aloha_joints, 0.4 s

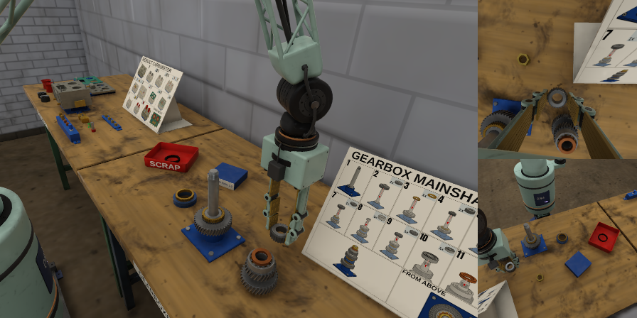R joints 28 39 119 0 22 -28, 619 -316 79, 1 0 -100, 0 -100 0, 53. Torso joints 153. Camera 168 -640 578, 58 65 -50, 76 -64 5
[0.492, 0.685, 2.068, 0.004, 0.379, -0.495, 0.30, 0.153]

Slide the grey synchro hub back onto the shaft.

[0.491, 0.555, 2.033, 0.004, 0.552, -0.493, 0.25, 0.153]
